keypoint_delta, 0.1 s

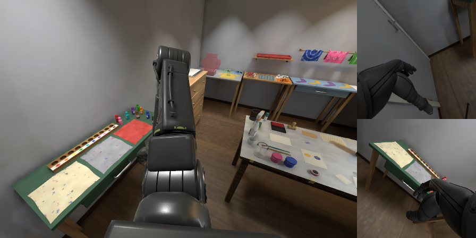R -163 551 403, 0 100 0, -88 0 48, 38, tips 13 14 104, 20 65 105, 5 65 105, -8 34 55, -18 33 50. L -270 590 -370, 0 100 0, 100 0 -7, 81, tips 13 10 103, 18 -89 104, 3 -90 105, -11 -90 102, -24 -88 86. Base. Head -86 35. Camera 1529, 0 57 82, 100 0 0

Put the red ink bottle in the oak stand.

R500500500505500497495500503t500497500i500502500m500502500r500500501l500499500 L500501500 B500500500
